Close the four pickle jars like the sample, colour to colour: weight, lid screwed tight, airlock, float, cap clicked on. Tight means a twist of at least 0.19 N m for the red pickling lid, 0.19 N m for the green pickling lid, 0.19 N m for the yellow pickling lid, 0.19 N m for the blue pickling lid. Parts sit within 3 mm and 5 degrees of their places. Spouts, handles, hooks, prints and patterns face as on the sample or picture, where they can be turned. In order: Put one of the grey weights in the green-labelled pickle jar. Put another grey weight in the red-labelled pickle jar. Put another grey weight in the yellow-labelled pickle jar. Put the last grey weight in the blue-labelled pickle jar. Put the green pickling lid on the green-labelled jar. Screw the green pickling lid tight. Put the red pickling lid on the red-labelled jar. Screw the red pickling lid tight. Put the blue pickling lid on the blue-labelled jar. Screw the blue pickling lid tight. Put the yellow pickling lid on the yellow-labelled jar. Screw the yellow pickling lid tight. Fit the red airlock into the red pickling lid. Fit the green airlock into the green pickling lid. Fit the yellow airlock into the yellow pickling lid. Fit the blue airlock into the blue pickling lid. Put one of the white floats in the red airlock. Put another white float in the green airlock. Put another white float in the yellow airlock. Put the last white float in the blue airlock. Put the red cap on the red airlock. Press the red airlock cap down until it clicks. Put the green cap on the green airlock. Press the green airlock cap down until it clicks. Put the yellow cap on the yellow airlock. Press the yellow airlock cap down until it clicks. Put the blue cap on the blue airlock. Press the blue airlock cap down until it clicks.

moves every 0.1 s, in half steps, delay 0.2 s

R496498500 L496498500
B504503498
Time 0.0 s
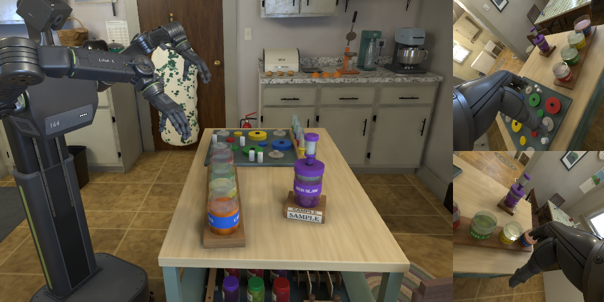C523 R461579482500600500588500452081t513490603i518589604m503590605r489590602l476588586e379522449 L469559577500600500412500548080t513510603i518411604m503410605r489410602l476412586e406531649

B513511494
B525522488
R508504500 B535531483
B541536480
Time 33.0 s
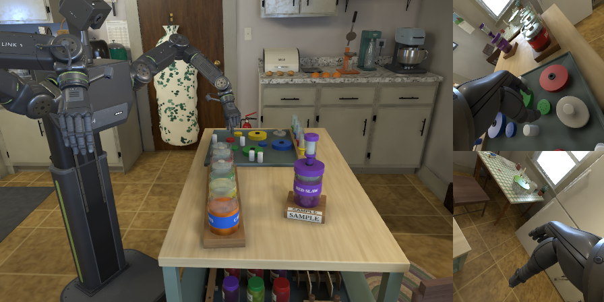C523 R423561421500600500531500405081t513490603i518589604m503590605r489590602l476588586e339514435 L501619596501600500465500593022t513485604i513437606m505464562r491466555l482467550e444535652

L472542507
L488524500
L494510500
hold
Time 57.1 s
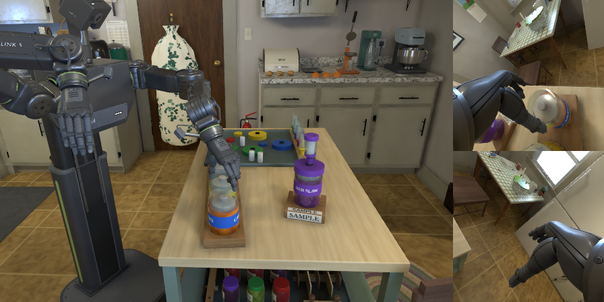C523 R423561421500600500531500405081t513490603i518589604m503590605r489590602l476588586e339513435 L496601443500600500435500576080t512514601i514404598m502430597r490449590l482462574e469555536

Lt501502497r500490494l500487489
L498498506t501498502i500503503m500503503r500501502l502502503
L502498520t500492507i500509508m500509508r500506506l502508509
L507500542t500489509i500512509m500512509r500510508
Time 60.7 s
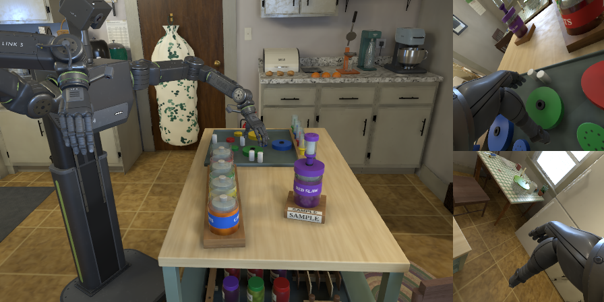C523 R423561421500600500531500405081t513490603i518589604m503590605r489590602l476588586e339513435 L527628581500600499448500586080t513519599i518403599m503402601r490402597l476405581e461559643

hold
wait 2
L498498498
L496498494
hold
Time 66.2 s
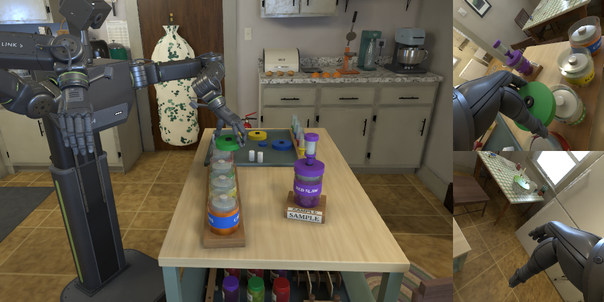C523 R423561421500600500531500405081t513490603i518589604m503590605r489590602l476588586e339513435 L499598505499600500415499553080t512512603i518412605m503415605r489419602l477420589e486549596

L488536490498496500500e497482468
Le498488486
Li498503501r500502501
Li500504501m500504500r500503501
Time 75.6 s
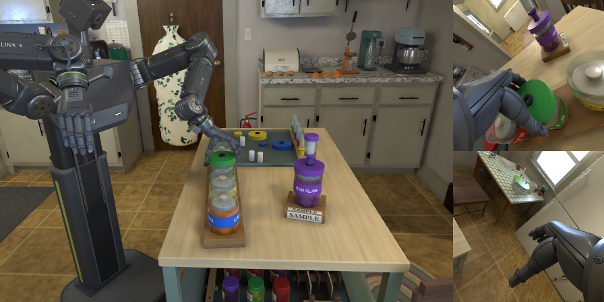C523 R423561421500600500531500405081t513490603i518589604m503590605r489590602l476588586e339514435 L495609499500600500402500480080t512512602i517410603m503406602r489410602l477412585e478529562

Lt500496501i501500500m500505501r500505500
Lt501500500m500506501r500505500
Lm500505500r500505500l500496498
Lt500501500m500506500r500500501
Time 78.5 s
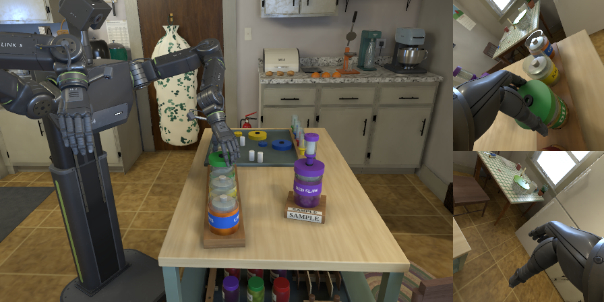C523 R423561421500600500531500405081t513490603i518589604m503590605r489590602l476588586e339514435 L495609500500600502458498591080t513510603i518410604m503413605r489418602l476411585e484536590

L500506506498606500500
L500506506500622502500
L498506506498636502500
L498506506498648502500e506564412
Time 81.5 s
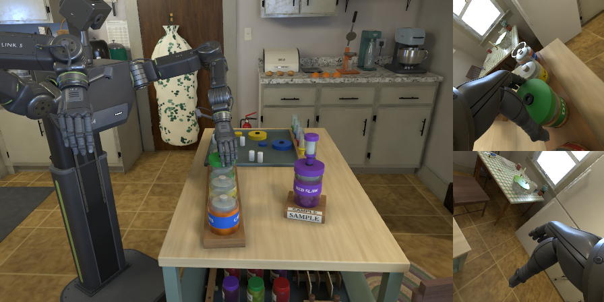C523 R423561421500600500531500405081t513490603i518589604m503590605r489590602l476588586e339514435 L495609500500600502476498597080t513516600i518404601m504404602r490404599l476407582e485538592

L502494496496356496500e498490410
L502496498496354496500e487472386
L500498498498352496500e467442359
L500498500500360496500t500498502i500500501m500503502r500503502l500503502e448426349
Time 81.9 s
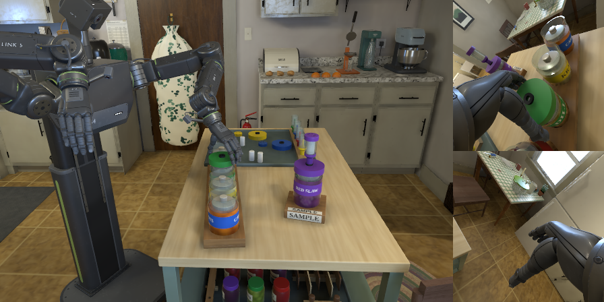C523 R423561421500600500531500405081t513490603i518589604m503590605r489590602l476588586e339514435 L495609500498600502421498562080t513516600i518405600m504404602r490404599l476407582e485538585

L500498502502394496500t500496503i500502502m500505503r500505503l500505503e449436375
L500500502502436496500i500503503m500505503r500506503l500505503e460456417
Lt500493503i500506504m500506502r500506502l500504503
Lt500493502i500507503m500506500r500506501
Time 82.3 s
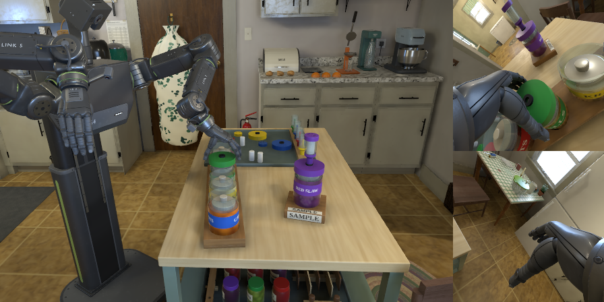C523 R423561421500600500531500405081t513490603i518589604m503590605r489590602l476588586e339514435 L495609500499600499400499494080t512515601i518405601m504407604r490406600l476409584e479529566

L502500504500496500500t500498501i500507503m500505500r500505500
L500500504i500501501m500505500r500504500l501502501
Lt500494502i499503501m500500501r500503500l501504502
Lt501485504i499506502m500501501
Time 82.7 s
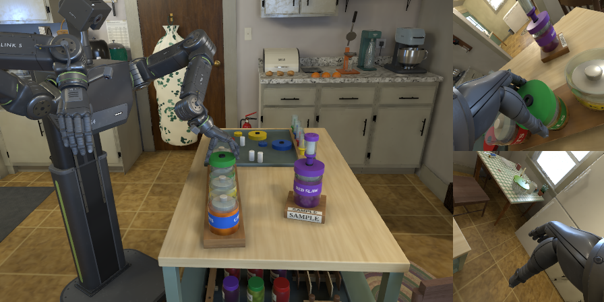C523 R423561421500600500531500405081t513490603i518589604m503590605r489590602l476588586e339514435 L495609500500600500402500482080t512512603i518410604m504413605r490414602l476413586e477526561

Lt501477505i499510503m500504501l500502501
Lt501482504i499508502m500504500
L500502504500502500500t500485503
L500504504500516500500t500485503
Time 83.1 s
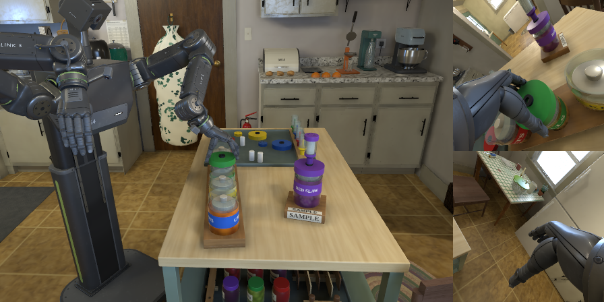C523 R423561421500600500531500405081t513490603i518589604m503590605r489590602l476588586e339514435 L495609500500600500402500481080t512511603i518411604m504413606r490416602l477417588e477526561

L500504502500534500500t500483503m500505500r500501500
L500504502500554500500t500482504i500508503
L500504504500570500500t500481504i500509503m500506501r500503500
L498504504500594500500t500480504i500510503e536540593
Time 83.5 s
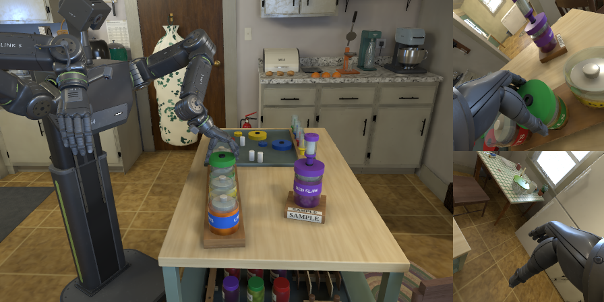C523 R423561421500600500531500405081t513490603i518589604m503590605r489590602l476588586e339514435 L495610500500600500401500487080t513510603i517412604m503413605r490416602l477417588e477526562

L498504504500614500500t500478504i500511503e543562617
L498506504500628500500
L500506504498634500500e527562619
L498506504498632500500
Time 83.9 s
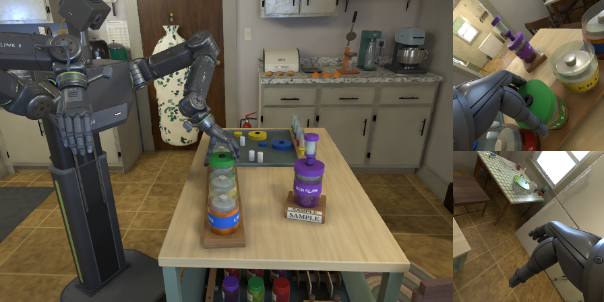C523 R423561421500600500531500405081t513490603i518589604m503590605r489590602l476588586e339514435 L495610499499600501405499530080t512510603i518411604m503413606r489417602l477417588e481529573

L500504504498622500500e510546576
L500504504496602498500t499480503i500512503m501508500r501503501
L500504504496582498500
L500504504496574500500
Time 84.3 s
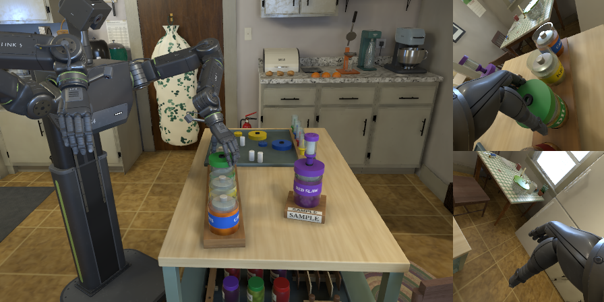C523 R423561421500600500531500405081t513490603i518589604m503590605r489590602l476588586e339514435 L495610500499600502445498583080t512509604i518410604m503412605r489416602l477417588e484536589

L500504504498576500500
L500504504498588500500t500478503i499513503r500504501
L500504504498602500500t500477503m501509501
L500504504498618500500t500476503i499514504
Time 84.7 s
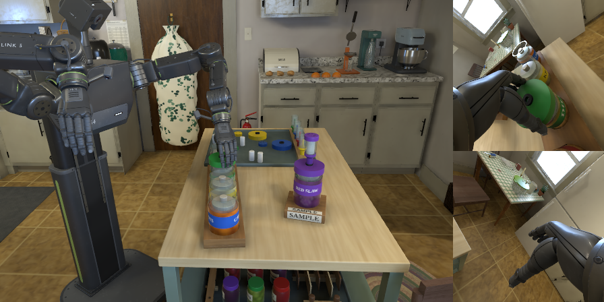C523 R423561421500600500531500405081t513490603i518589604m503590605r489590602l476588586e339514435 L495610500500600501484499599080t512509604i518411604m503412605r490416602l477417588e485541593

L500504504498630502500t500474503i499515504m501510501
L500506504498636502500e506554414
L498506504498634504500t499473503i499519505m500511501
L498506504498600504500t499471503
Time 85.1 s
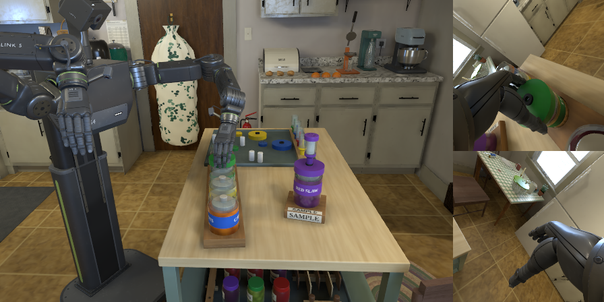C523 R423561421500600500531500405081t513490603i518589604m503590605r489590602l476588586e339514435 L495610500501600501539498592080t513508604i518409604m503412605r489416603l477417588e487552590

L498504504498562502500
hold
L500504506500510500500
hold
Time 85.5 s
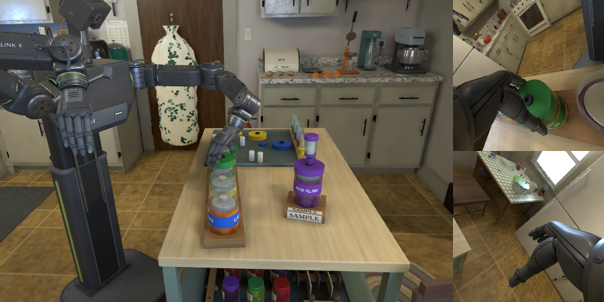C523 R423561421500600500531500405081t513490603i518589604m503590605r489590602l476588586e339514435 L495610500500600500583500556080t511509604i518411604m503413605r489417603l477417588e487556578

hold
L500502504t501477503i500513503m501508500r501502500
L500500504t500493502i500504501m500503500r500501500e500494496
L500498504t500501500i500499500m500499500r500499500
Lt500502499i500498499m500499500r500499500l500498499
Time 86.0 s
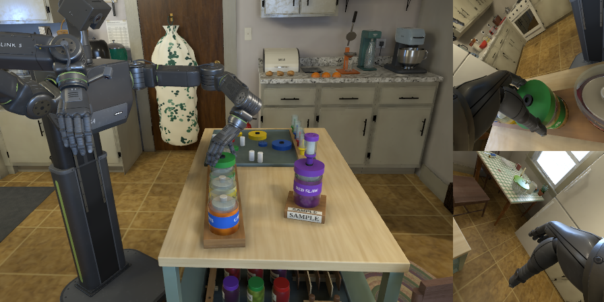C523 R423561421500600500531500405081t513490603i518589604m503590605r489590602l476588586e339514435 L495610500500600500585500552080t511509603i518411604m503413605r489417603l477417588e486557577

L498496504t500501499i500498499m500498500r500498500l500497498
L498496502500494500500t500502499i500498499m500498500r500498500l500497498
L498496502500458500500t500505497i500495497m500494497r500493499l500494497
L500498502500416500500t501506497i500497498m500494497r501490497l500494497e502480570
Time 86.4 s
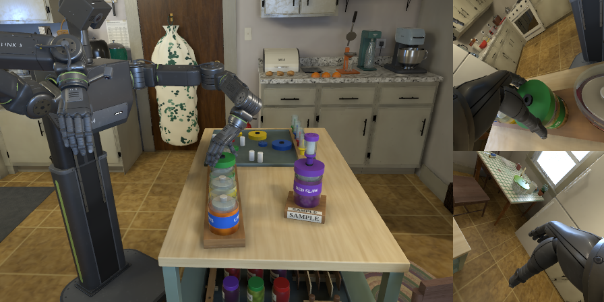C523 R423561421500600500531500405081t513490603i518589604m503590605r489590602l476588586e339513435 L495610500500600500585500552080t511512602i518409603m503411605r489415603l477415587e486556576

L500498502500380500500t502504498l500495497
L498496502498364500500r501495497l500497498
L496494502496366500500m501500500l500498498e490428568
L494494500494376500500
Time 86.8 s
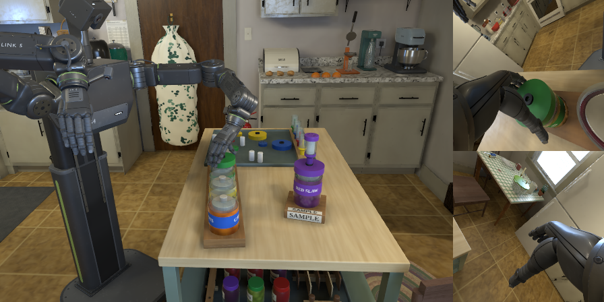C523 R423561421500600500531500405081t513490603i518589604m503590605r489590602l476588586e339514435 L496610500501600502557498582080t512518599i518405601m503404602r489405600l477409584e487551588

L494494500494388500500t500500499e486424518
L494496500496396502500l499497498e492456506
L494498500496396502500t500499500
L496498500496388500500
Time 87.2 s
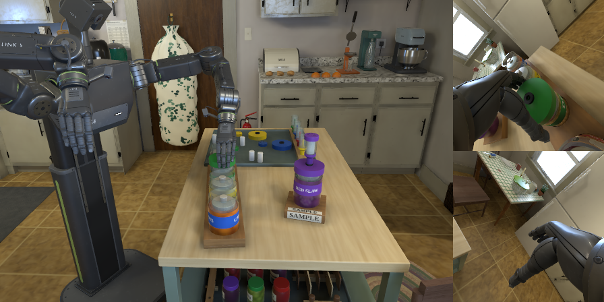C523 R423561421500600500531500405081t513490603i518589604m503590605r489590602l476588586e339514435 L496610500501600502502498600080t513517600i518405601m504404602r490404599l477409584e485542592

L500496498496376498500l500500499
L502494496496364496500
L502494496496356496500e498492408
L502496496498354496500l500499500e487472382
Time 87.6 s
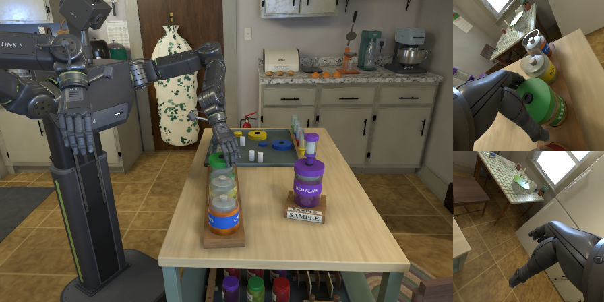C523 R423561421500600500531500405081t513490603i518589604m503590605r489590602l476588586e339514435 L495610501499600502448497585080t513516600i518405601m504404602r490404599l476406582e485539591

L500496498500352496500l500500501e469442359
L500498500500360498500t500498502i500502502m500503502r500502502l500504503e450428349
L500498502502394496500t500496503i500504503m500506503r500505503l500504503e451436377
L500500502502436496500i500506503l500506504e462456419
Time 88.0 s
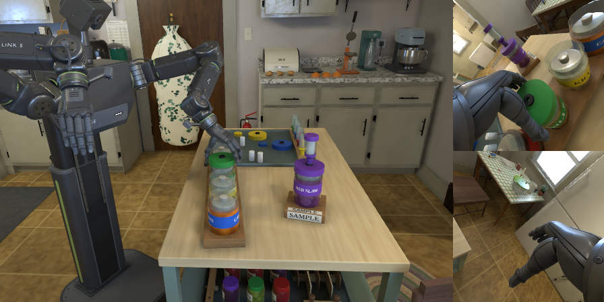C523 R423561421500600500531500405081t513490603i518589604m503590605r489590602l476588586e339514435 L495610500498600500404498527080t513516600i518405601m504404602r490404599l476406581e484536576

L500500504t500494502i500508503m500506501r500506502
Lt500494502i500503501m500505500r500506501l500504503
L500502506500496500500t500499500i499500500m500505500
Li499499500m500506500r500505500l500502501
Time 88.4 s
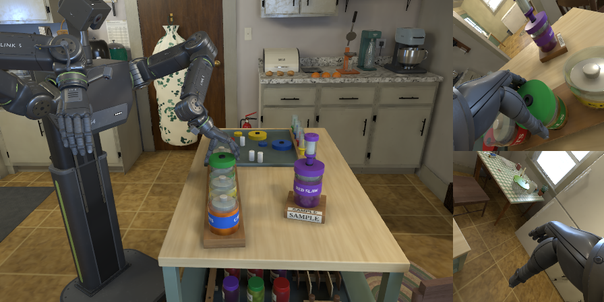C523 R423561421500600500531500405081t513490603i518589604m503590605r489590602l476588586e339514435 L495610499500600500401500483080t512513602i518410604m504411605r490409602l476412586e478528561

Lt500493502i499503501m500502501r500504500l500502501
L498500502t500481504i500511503m500504501
Lt500469504i500517504m500507501
Lt500467503i499517504m500508501
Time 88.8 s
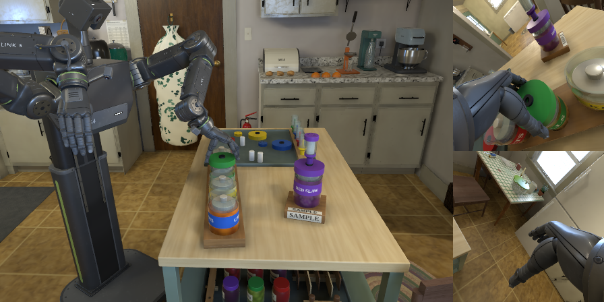C523 R423561421500600500531500405081t513490603i518589604m503590605r489590602l476588586e339514435 L495610500500600500402500481080t513513602i518409604m504414605r490416602l477417588e477527561

L498502504500502502500t500465503i499520504m500512500r500502500l500501500
L498504504500516502500t500464503i499521504m500513500r500505500l500502501
L498506504500534502500t500462503i499522504l500502501
L498506504500554500500t500460503m500513500r500505501e509494536
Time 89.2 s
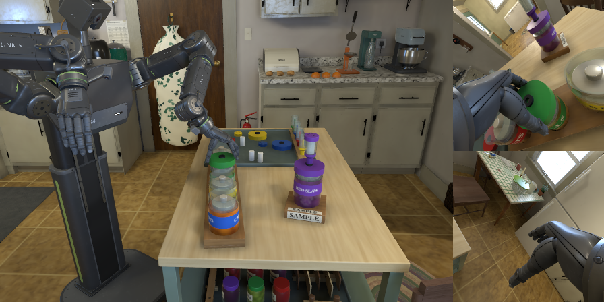C523 R423561421500600500531500405081t513490603i518589604m503590605r489590602l476588586e339514435 L495610499500600500402500481080t513510603i519411604m504414606r490417602l477418589e477527561

L496506504500572500500t500458502i498522504e519508558
L494508504500596502500t499457502e536542593
L496508504500616502500t499456502i498523504m501513500e543566621
L496508506500630500500t499455501i499524504m501514500
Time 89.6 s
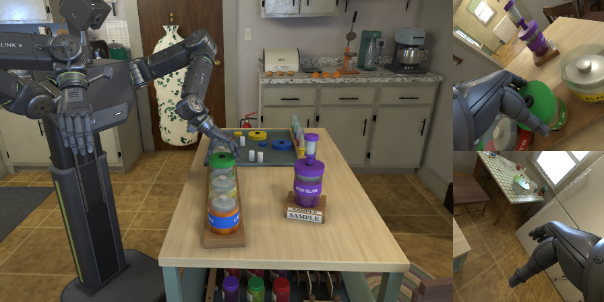C523 R423561421500600500531500405081t513490603i518589604m503590605r489590602l476588586e339514435 L495610499500600500400500503080t513511603i519412605m503415606r489419602l477420590e478526565

L496508506500636500500t501454501i499525504e525562617
L496508508500634498500t501452500m501515499e512542592
L496508506498624500500t501451500i498526504e508536570
L498512506496602500500e505534546
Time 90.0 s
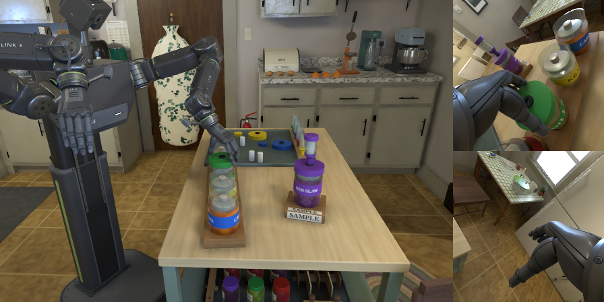C523 R423561421500600500531500405081t513490603i518589604m503590605r489590602l476588586e339514435 L495610499499600501421499561080t512510603i519412605m503415606r489418602l477420590e484534582

L500516506496578500500t502449499i498528504m501517500e507536526
L500520506498560500500
L500522506498550500500t503447498i498529503m501517499r501505500
L500524506500546500500t503445497
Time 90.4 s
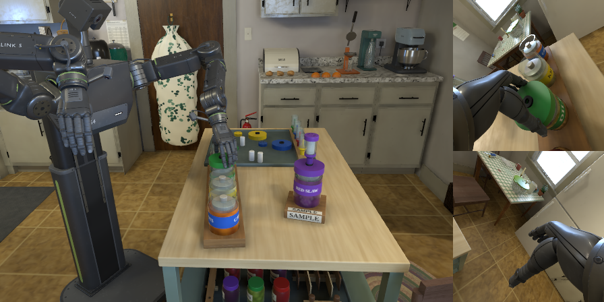C523 R423561421500600500531500405081t513490603i518589604m503590605r489590602l476588586e339514435 L495610499500600500467500594080t511510603i518412605m503415605r489418602l477420590e485539592

L502522506500546500500t504444497i499530503m500518499r501506501
L502522506502546500500t504443496i499531503r501507501
L502522506502546500500t504442496i499531503m501519499
L502522506502546500500t504440495i498532503
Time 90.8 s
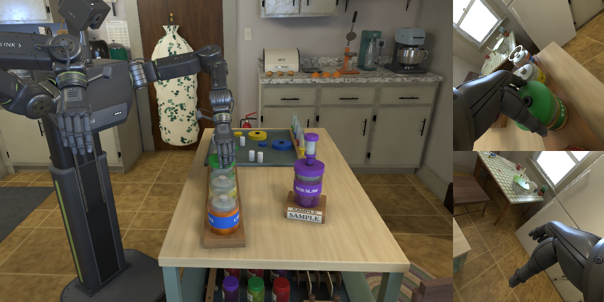C523 R422561421500600500531500405081t513490603i518589604m503590605r489590602l476588586e339514435 L494610499500600499492501600080t511510603i518412605m503415605r489418602l477420590e486543593

L500522506500546500500
L500522506500546502500
L500522506500546502500
L500522506502546500500
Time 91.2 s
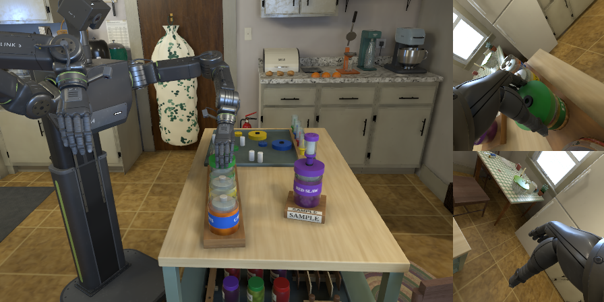C523 R422561421500600500531500405081t513490603i518589604m503590605r489590602l476588586e339514435 L494610500500600500516500599080t513510603i518412604m503415605r489419602l477420590e486548593

L500522506502546500500e501526478
L500522506502546500500e503526472
L502522506500546500500e501524468
L502522504500546500500
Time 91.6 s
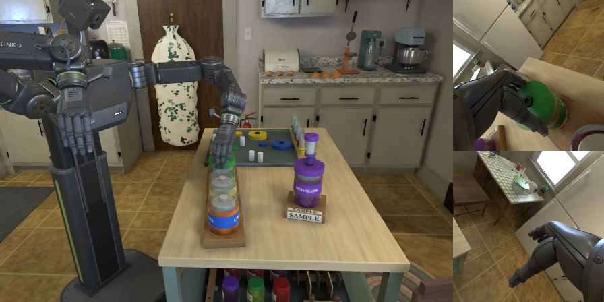C523 R422561421500600500531500405081t513490603i518589604m503590605r489590602l476588586e339514435 L494610500500600500538500592080t513510603i518412604m503415605r489419602l477420590e487553590

L502522506500544500500
L500522504502532500500
hold
L500522504
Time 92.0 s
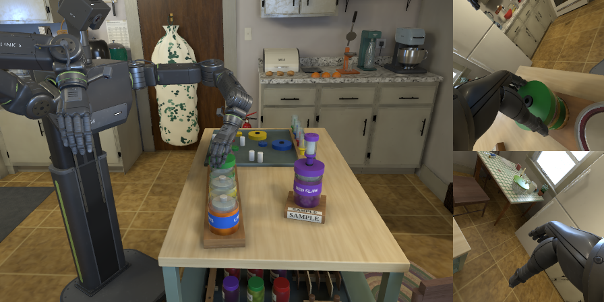C523 R422561421500600500531500405081t513490603i518589604m503590605r489590602l476588586e339514435 L494610500500600499559500581080t513510603i518412604m503415605r489419602l477420590e487555586

hold
hold
hold
L500522504500514500500
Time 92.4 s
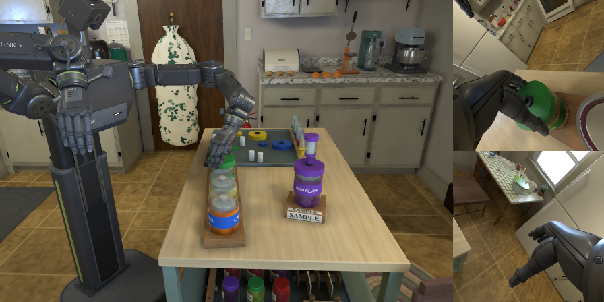C523 R422561421500600500531500405081t513490603i518589604m503590605r489590602l476588586e339514435 L494610500500600500565500576080t514510603i518412604m503415605r489419603l477420590e487556584

L500524506500526500500
L500524506502536500500
L502524506502538500500
hold
L500524504502518500500
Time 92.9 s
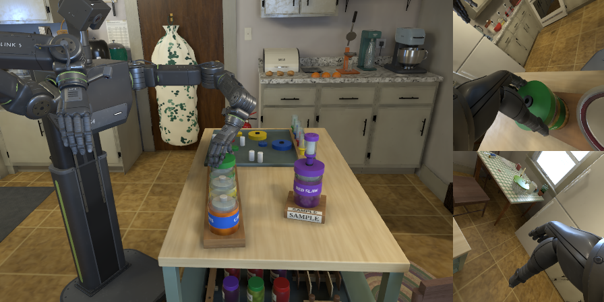C523 R422561421500600500531500405081t513490603i518589604m503590605r489590602l476588586e339514435 L494611500500600499571500570080t514510603i518412604m502415605r489419603l477420590e487557583

hold
hold
hold
hold
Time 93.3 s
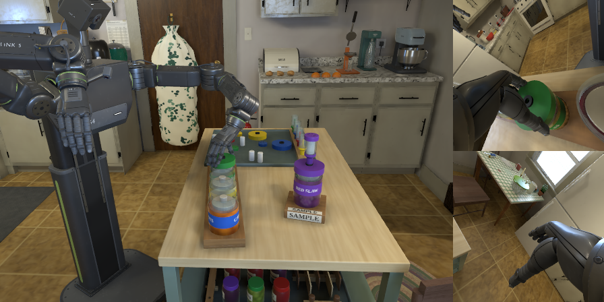C523 R422561421500600500531500405081t513490603i518589604m503590605r489590602l476588586e339514435 L494611500500600500579500561080t515511603i517412604m502415605r489419603l477420590e487557579

L500512506t500469503i500516503m501509500r501503500
L500502506t500499500i500499500m500500501r500500501
L500500506t500501500m500499500r500499500l500499500
Lt500501499i500498499m500498500r500498500l500498499
Lt500502499i500498499m500498500r500498500l500497499
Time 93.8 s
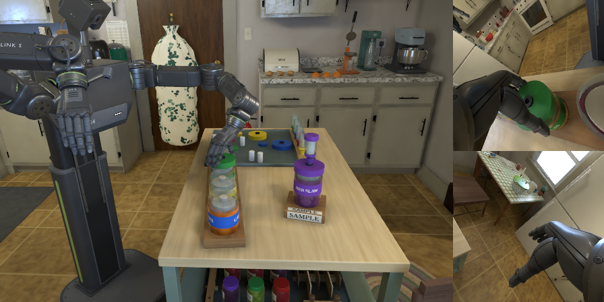C523 R423561421500600500531500405081t513490603i518589604m503590605r489590602l476588586e339514435 L494611500500600500579500561080t515512603i517411604m502414605r488419603l477420590e487557579

Lt500502499i500498499m500498500r500497500l500497498
Lt499505497i501494496m501491496r501489498l500492496
Lt498503498i501492495r501488496l500491495
Li501493495m501494497l500492495
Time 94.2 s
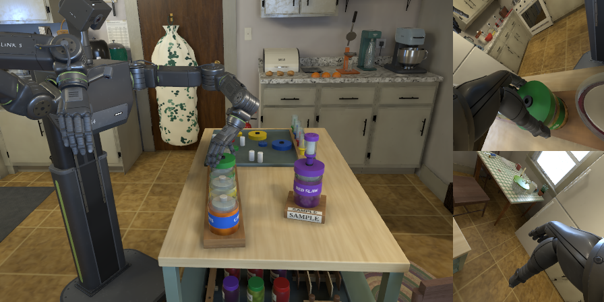C523 R423561421500600500531500405081t513490603i518589604m503590605r489590602l476588586e339514435 L494610500500600500580500560080t515514602i517409604m502411605r488415603l477418589e487557580

L500500502t501500500i501496497l500495497
L498496502t501500500i500500499l500497497
Re506500500 L498484502i500501501e500488496
L498468502l499497498e500482498
